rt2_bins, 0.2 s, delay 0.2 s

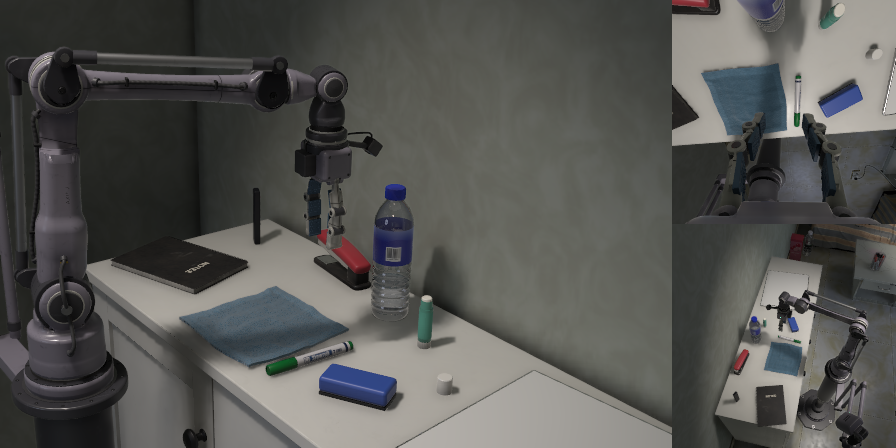R 390 -108 205, 0 1 -100, -9 -100 -1, 51. Camera -446 -1227 766, 57 74 -37, 80 -60 2

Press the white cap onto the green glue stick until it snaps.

0 139 95 115 128 127 119 141
